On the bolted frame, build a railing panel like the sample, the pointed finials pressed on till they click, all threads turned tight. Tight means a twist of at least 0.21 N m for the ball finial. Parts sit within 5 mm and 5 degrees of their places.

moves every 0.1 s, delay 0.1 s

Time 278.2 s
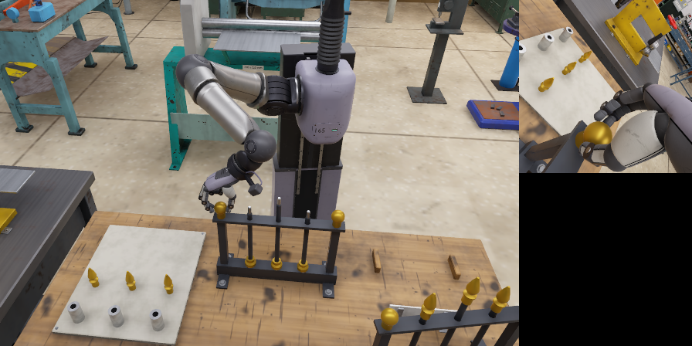C538 R476670434499600500400499509027t513518604i519557604m505559604r492533554e459611494

R502499500500479500500t499499500m500501500
R504499500500475500500t499501500i500499500
R503499500500471500500t500502500
R503499501500468500500
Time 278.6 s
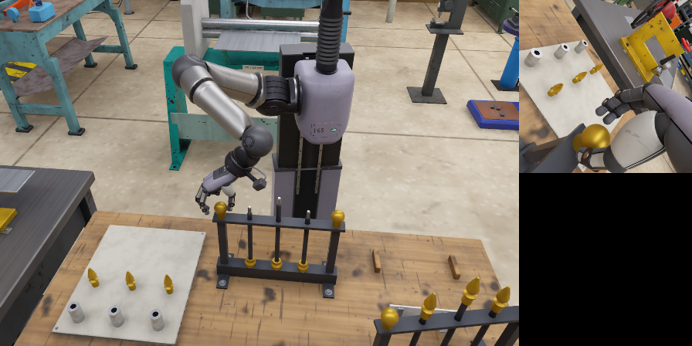C538 R475670434500600500401500488040t512512605i520565606m505565605r492533556e456612498

R504499501500466500500t500502500
R504499501500466500500t500502500
R504499501500465500500t499503500e478533522
R503499501500465500500e477542522
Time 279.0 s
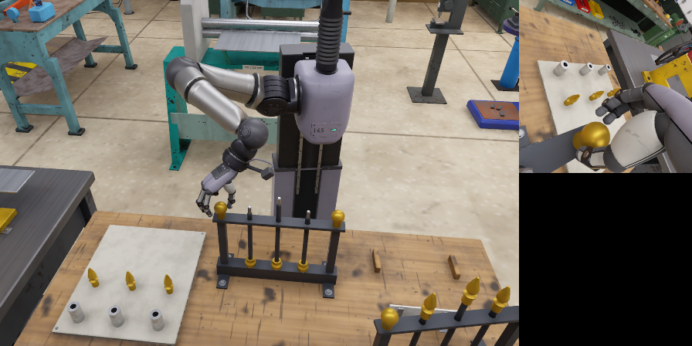C538 R476670434500600500409500458039t513513605i520564605m505565605r492533556e450617504

R503499501500465500500t500501500e479549520
R502499501500464500500
R502499501500465501500
R501499502500474501500
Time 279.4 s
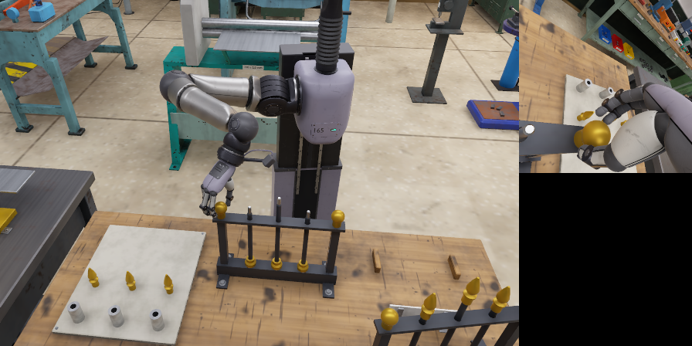C538 R476670434500600500435500424037t513515605i520564605m505565605r492533556e443630511

R501499501
R501499500500493500500
R502500500
hold
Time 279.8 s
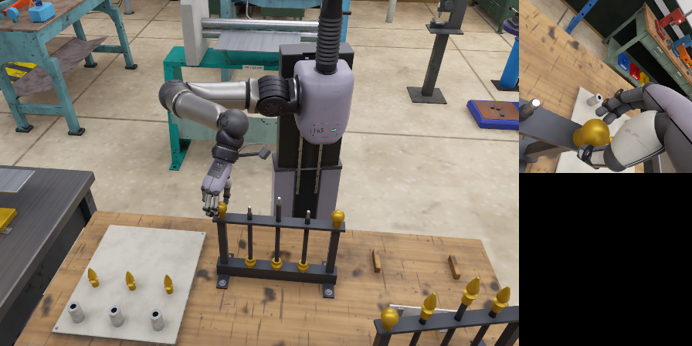C538 R476669434500600500453500412037t513515605i520564605m505565605r492533556e441637514

hold
Rt500505500i500495500m500495500
hold
R501499500t500505500i500494500m500495500
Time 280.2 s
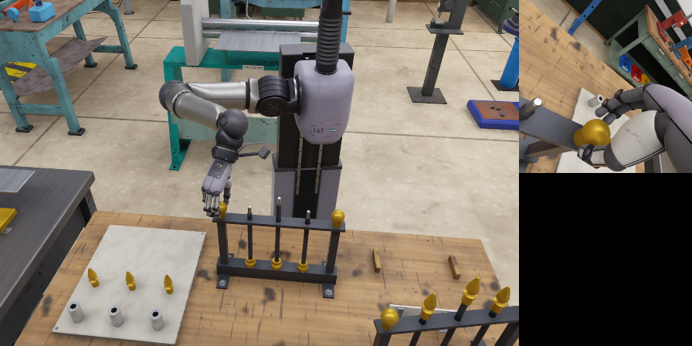C538 R477670434500600500454500411033t513517605i520562606m505563605r492533556e441638514

Rt500500499i500494500m500495500
Rt500499500i500494500m500495500
Ri500494500m500495500
Rt500503500i500499500m500499500
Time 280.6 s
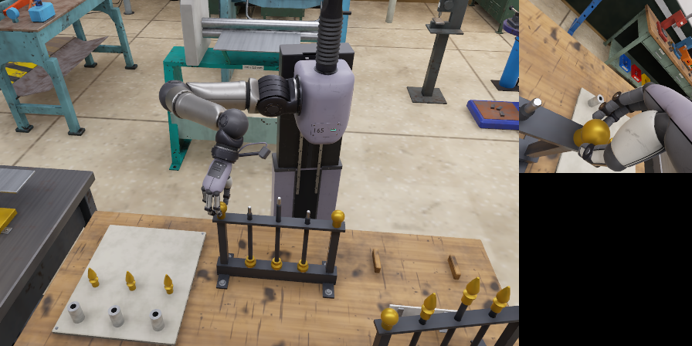C538 R476670434500600500454500411028t513516605i520556606m505557606r492533556e441638514

Rt500509499i499498499m500499499r500501499
R501499501500503500500t501512498i499497499m500498499r500500497
R501500501500513500500
R500500500500527500500i499494499m500494499r500500498e507478484
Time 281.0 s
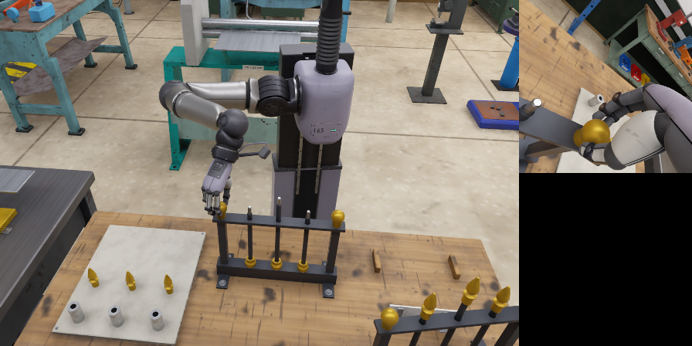C538 R477670434500600500453500412026t513518605i520556606m505557605r492534554e441637514

R500500500500542500500t501510498m500494498r500500498
R500500500500554500500i499494498r500500498
R499499501500562501500t504510498r500500498
R500499501500565501500e535454457
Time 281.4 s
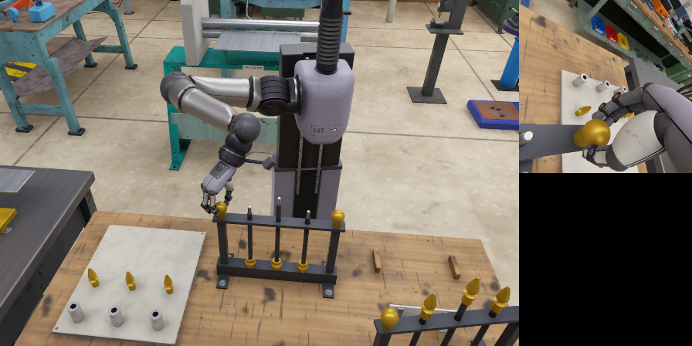C538 R476670434501600501420501440025t508518604i520555606m506556605r492534551e445628508

R502499501500566501500t509511499r500500498e543449460
R503499500499565501500t511510499m499498500r500500498e549447465
R502499500500559502500e547454472
R501498500499549502500m499496499r500501498e541465479
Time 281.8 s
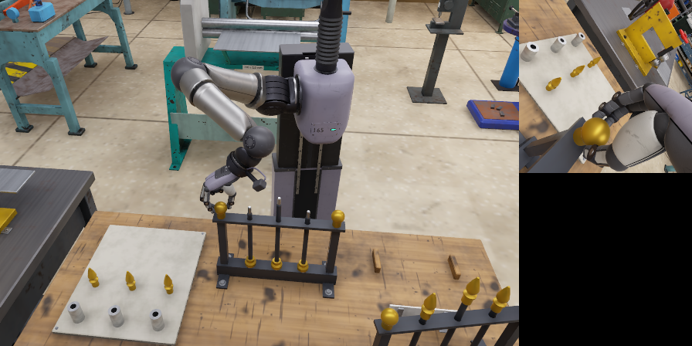C538 R476670435501600501400501505025t509519605i521555605m505557606r492534549e456613496

R500498502499532501500
Rt502508498m500493497
hold
Rt501509498r500501499
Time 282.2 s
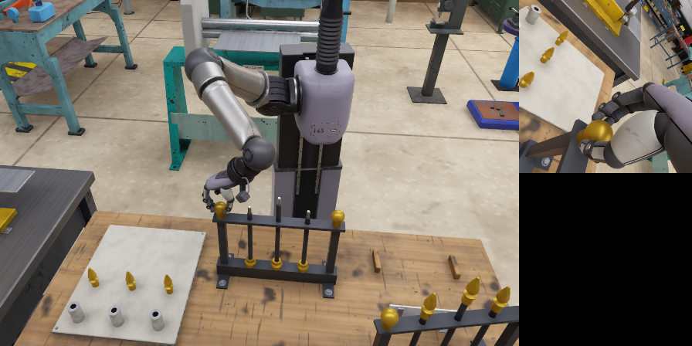C538 R476670434500600500408500538024t514519605i520554605m505557606r492535548e466605490

hold
Ri499496499m500495498
R502498502t500507499i499497500m500497499
Rt500502500i500499500m500499500
Rt500499500i500501500m500501500
Rt500498500i500502500m500502500
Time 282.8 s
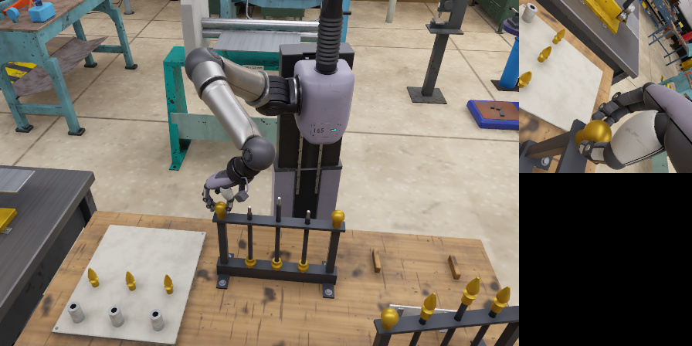C538 R476670434499600500408500540025t515518605i520555606m505557605r492536547e467604490

Rt500497500i500503500m500503500
R501499501500500500500t500496500i500505500m500505500r500499501
Rt499497500i500507500m500506500r500499504
hold
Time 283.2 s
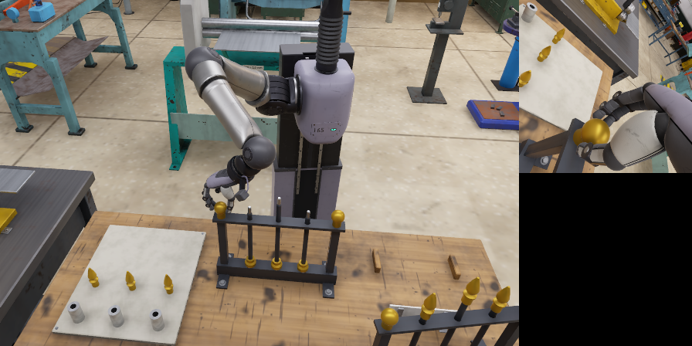C538 R476670435500600500408500540030t515516605i520557606m505559606r492536547e467604490

Rt498500500r500499505
Rr500499505
R501499501500497500500
R501499501500487500500r500500503
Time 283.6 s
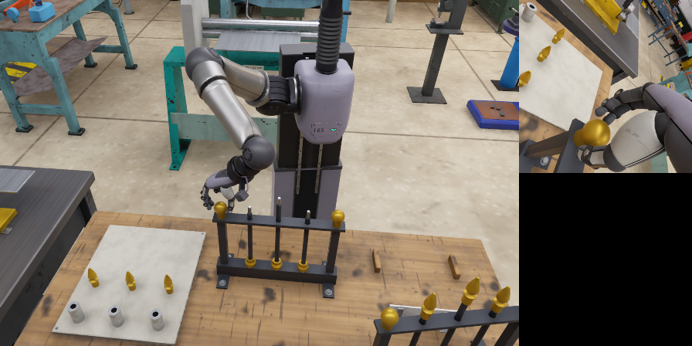C538 R476670435500600500408500540038t513514605i520564606m505564606r492534552e467604490

R501499500500474500500
R501499500500458500500
R502499500500446500500
R502499500500438500500
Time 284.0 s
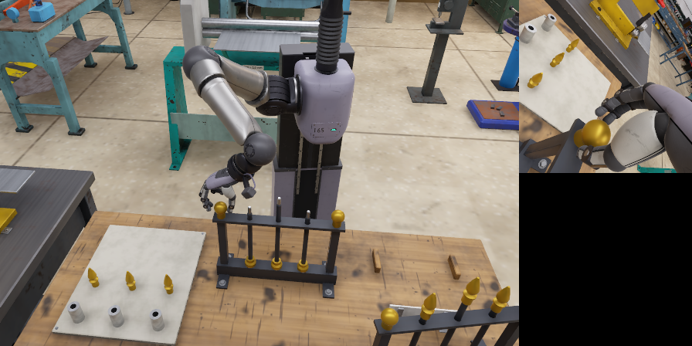C538 R476670434500600500402500519038t513514605i520564606m505565606r492534555e464604493

R503500500500435500500e456536540
R504500500500434500500e449565539
R504500500500435500500e451586536
R503499500499443501500e462586531
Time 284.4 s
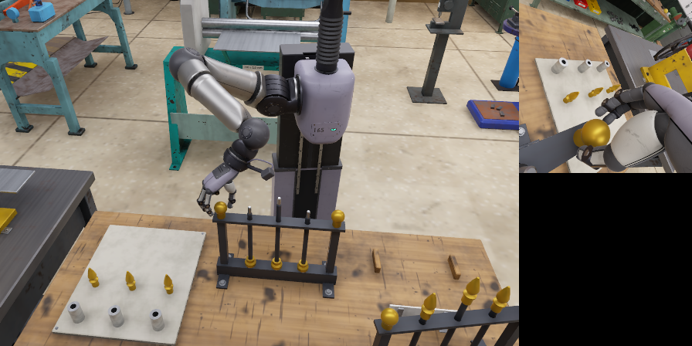C538 R476670434501600501412501453038t513514605i520564606m505565606r492534555e451613505

R501499500499453501500
R500498500499470501500
hold
hold
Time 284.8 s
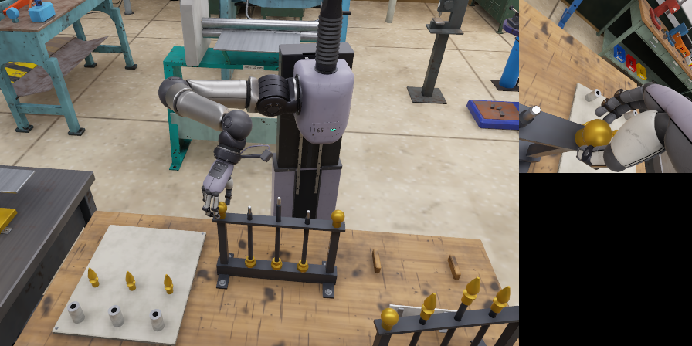C538 R477670434500600500449500414038t513514605i520564606m505565606r492534555e442636513

R501500500
hold
hold
hold
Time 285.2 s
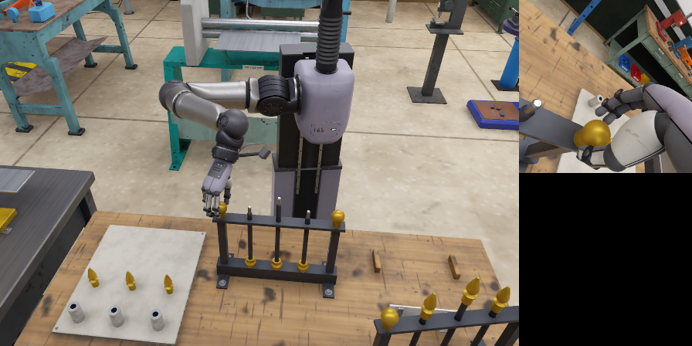C538 R477670434500600500454500411038t513514605i520564606m505565606r492534555e441637514

Rt500502500i499498500m500499500
Rt500506500i499494500m500494500
Rt500506500
Rt500506500i500494500m500494500
Rt500501500i500494500m500494500
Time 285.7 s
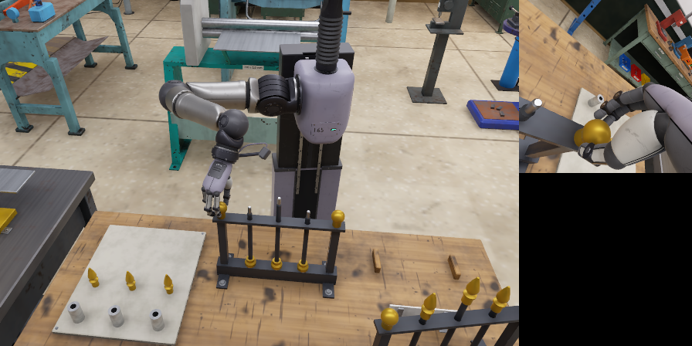C538 R477670434500600500454500411029t513517605i520559606m505560606r492534555e441638514

R501499500i500494500m500494500
Rt500504499i500498499m500499499
Rt502526492i499490496m500491495r500500499
Rt505543480i497481492m499482491r500500497
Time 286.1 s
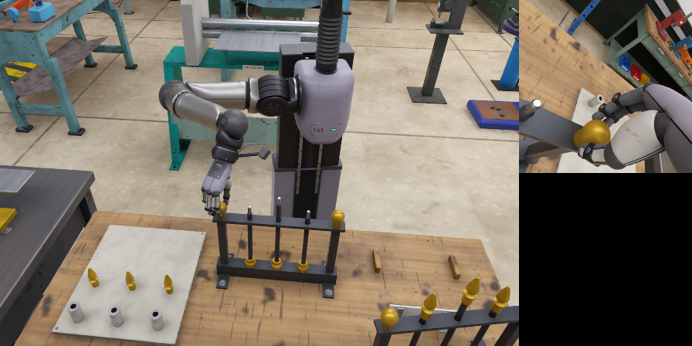C538 R476670434500600500454500411026t513517605i520555606m505556606r492534555e441637514

Rt507551468i496475488m499476487
Rt507549469
R500498500500505500500i496474488m500476487r500500498
R500498499500513500500r500500498e503490492
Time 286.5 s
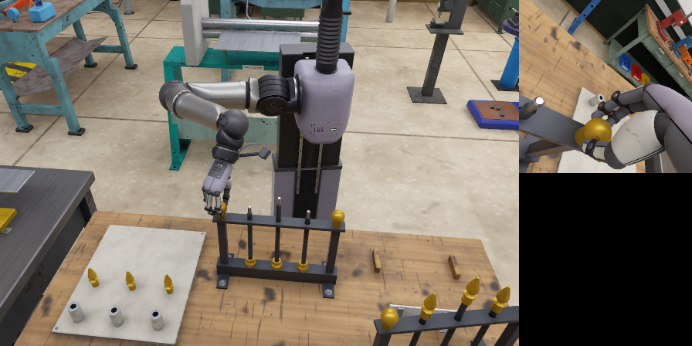C538 R477670434500600500454500411021t513521604i522554605m504556605r492534553e441638515

R500498499500524501500r500500498
R500498499500534501500
R499498500500538501500t510548469r500500498
R499498500499536501500
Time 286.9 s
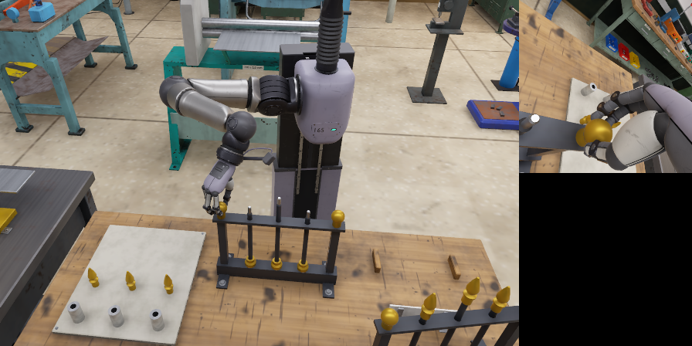C538 R477670434500600501433501425021t507521604i522553605m505557605r492534551e443633511

R498498501499528501500
Rt518547469i494478489m499474486r500501498
R498498502500509500500
Rt521547468
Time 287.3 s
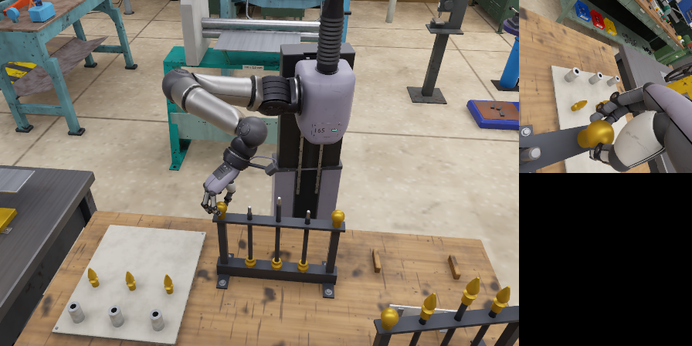C538 R477670434500600500416500446019t502522603i522550604m505557605r492534548e447625505

hold
Rt522548468r500501499
Rt522548469m499475487
Rt512526492i497490496m499487495
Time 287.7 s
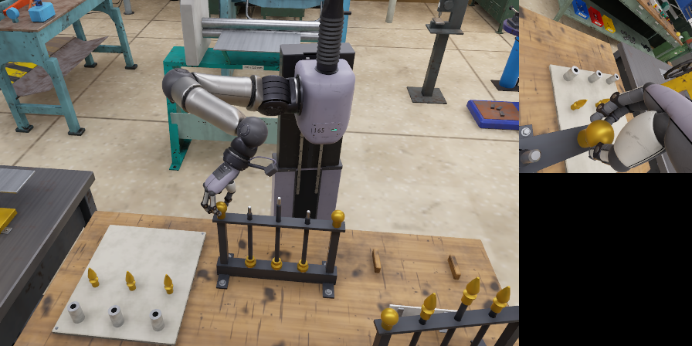C538 R477670434500600500415500447020t503522603i522551604m505557605r492535547e447624504

Rt499500500i500499500m501500500r500499501
Rt499499500i500501500m501501500r500499501
Rt499498499i500503500m500503500
Rt500498499i500504500m500504500
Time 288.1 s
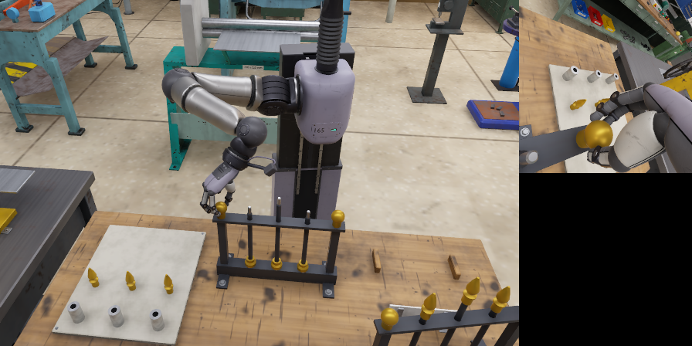C538 R477670434500600500415500448024t502519604i522553605m506558605r492535548e447624504

Rt503492500i500509500m500509500r500499502
Rt507490500i500514500m500510500r500499505
Rt508494501i498511500m500506500
Rt506498501i498506500m500501500r500500505
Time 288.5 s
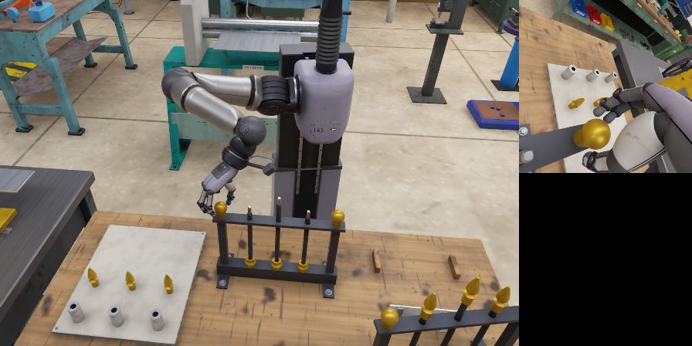C538 R476670434500600500414500448042t507511604i523564605m506567605r492534551e447624504

Rt504501501i498501500
Rr500500503
Rt502501500
Rt501501500
hold
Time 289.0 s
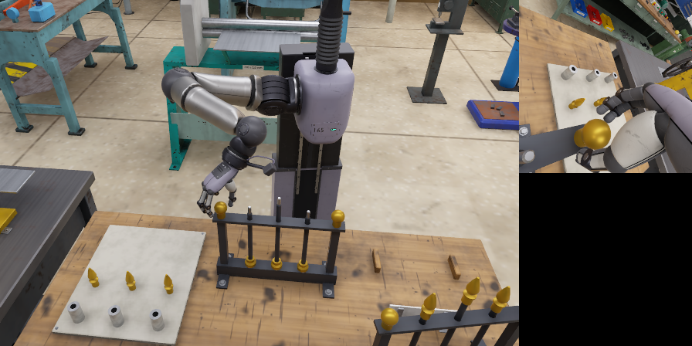C538 R476670434500600500414500448043t512512604i520567605m506567605r492534556e447624504

hold
R501491500t500503500i500497500m500497500
R501484500t501505500
R499476499499500501500t500503500
R496473497497501501500t500507499i499497500m500497499r500500499
R485474491494501503500t499500500i499500500m500499500r499500500
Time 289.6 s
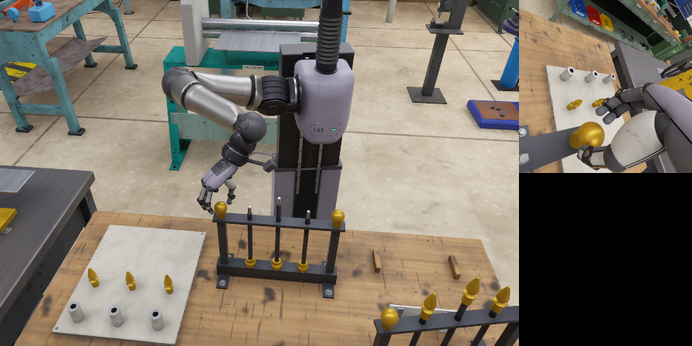C538 R476666434500600500414500448037t513515604i520564605m506564605r492534556e447623504

R472479483491501504500t500499500i500499500r499500500
R459493475489501506500r500500501
R450510470488500506500
R448527469489498506500
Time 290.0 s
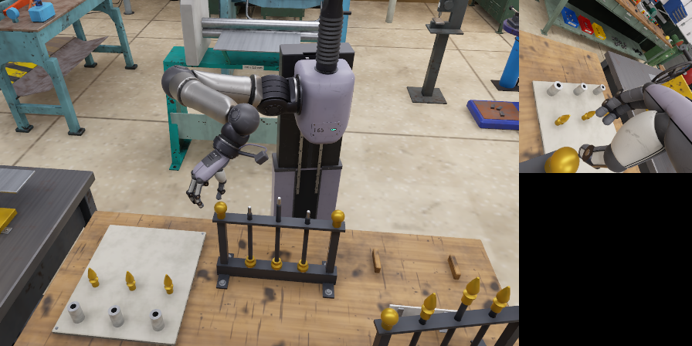C538 R469660429496600492414493449035t512516604i520563605m506563605r491534555e446624506

R450540470492495505500
R455551474496493504500
R460558478500491503500
R465565483504489501500
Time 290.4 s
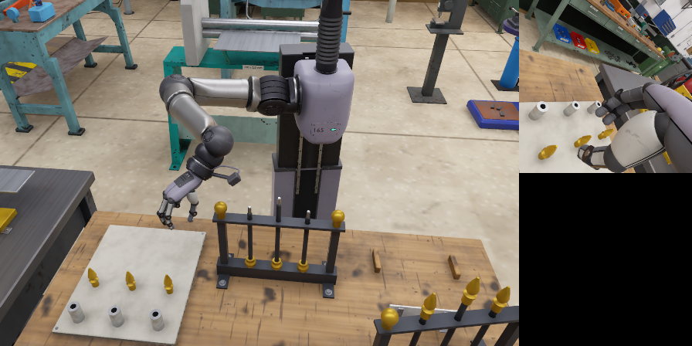C538 R453670420492598483416484448036t512515604i520563605m506563605r492534556e444631509

R471568487508487499500
R479570493511485497500
R487567498512484496500
R495557502511485495500
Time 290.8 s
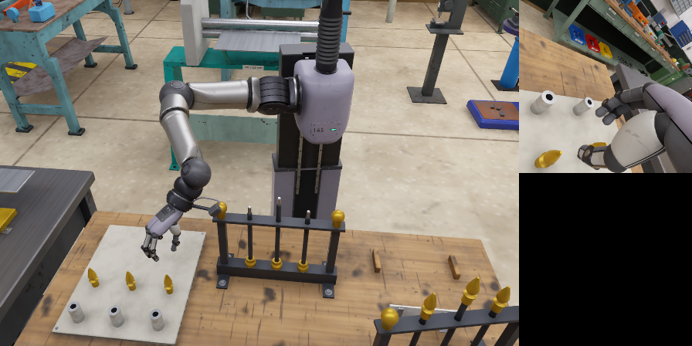C538 R443690415494599489424488436036t512515604i520563605m506563605r492534556e443635507

R501545504509488496500
R503535504506492497500
R503529503e503504491
R502526502e503505491
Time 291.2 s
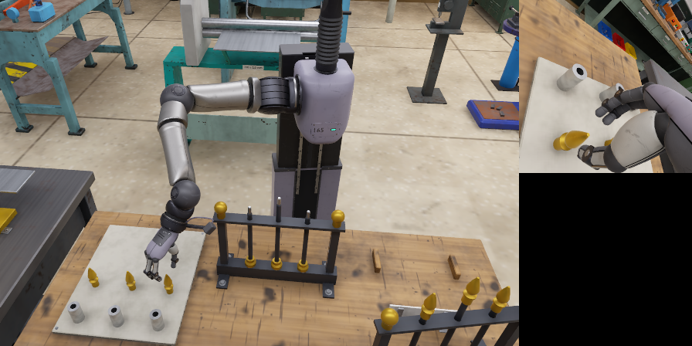C538 R442707416499600499433499425036t512515604i520563605m506563605r492534556e445635504

R501524501e503504492
R501523501e503505492
R501520501e503504492
R501514501e502503495
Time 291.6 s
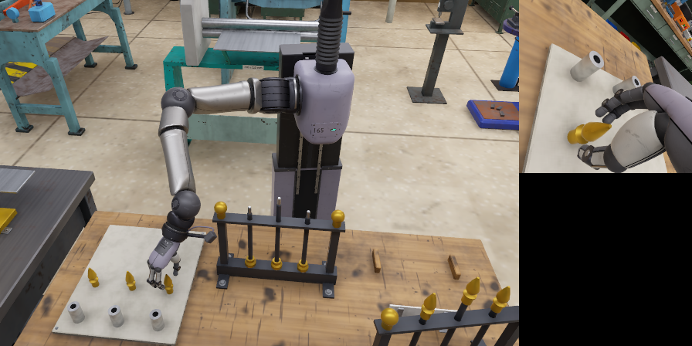C538 R442714416500600500435500424036t512515604i520563605m506563605r492534556e446637501

Re502500495
R501502500
hold
hold
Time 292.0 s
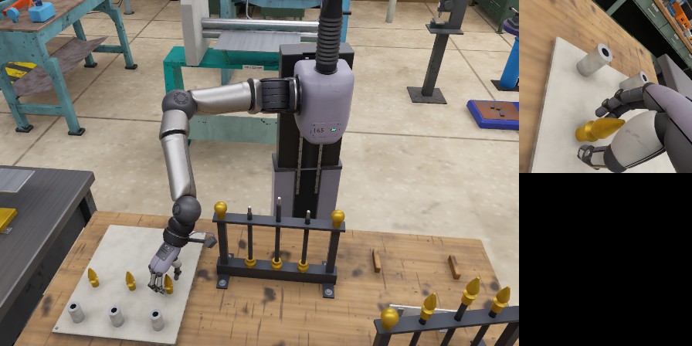C538 R442718416500600500435500424036t512515604i520563605m506563605r492534556e446637499

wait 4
R500498500
hold
hold
hold
R501499501t501506500i498496500m498495500
Rt500509501i499496501m498496501
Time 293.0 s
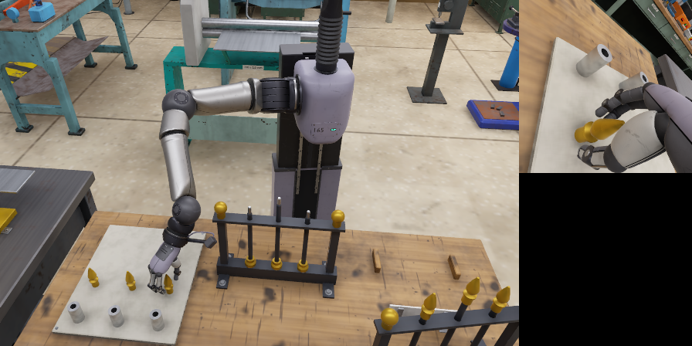C538 R442718416500600500435500424036t512515604i520563605m506563605r492534556e446637499

Rt501511500i499493499m498492498
Rt501512499i500492498m499492497
Rt502513498i499492498m500492497
Rt502513498i499494499m500493498
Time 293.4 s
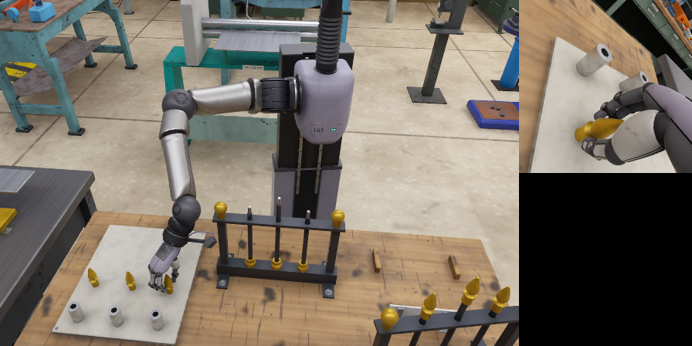C538 R442718416500600500435500424018t513525605i519556605m503556604r492534556e446637499

Rt501513497i499494499m500494498
Rt501515496m500494498
Rt500516495i500493498
hold
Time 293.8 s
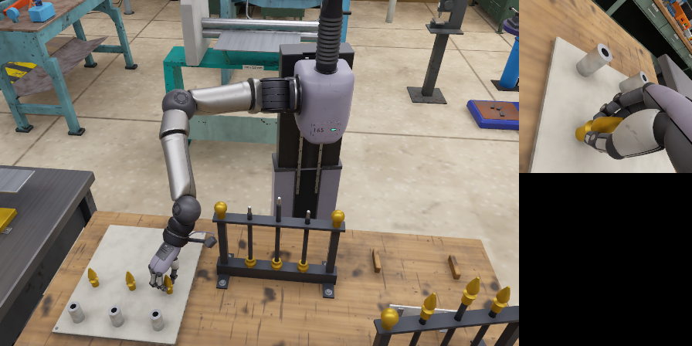C538 R442718416500600500435500424010t514531605i518554605m503551603r492534556e446637499

Rt499516494
hold
hold
R500493500
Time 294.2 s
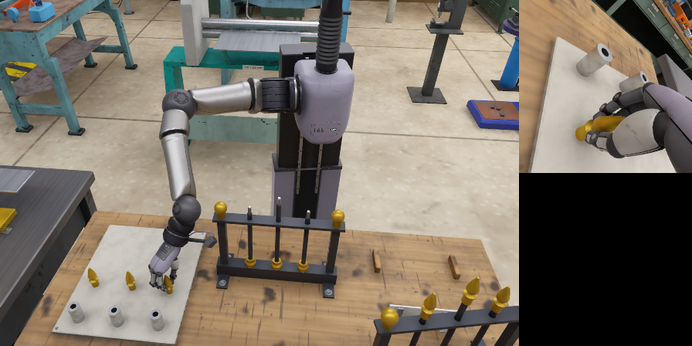C538 R442718416500600500435500424009t514532605i519554605m503552603r492534556e446637499

R500486499
R498480496498502501500
R496475492495503501500
R493468486492506502500
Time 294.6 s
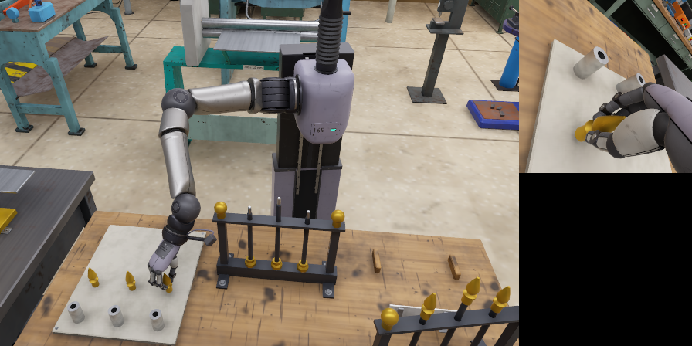C538 R442716416500600500434500425009t513532605i519554605m503552603r492534556e446636500

R494459480488508502500
R500447479485510503500
R509439481484511503500
R521435487483511502500
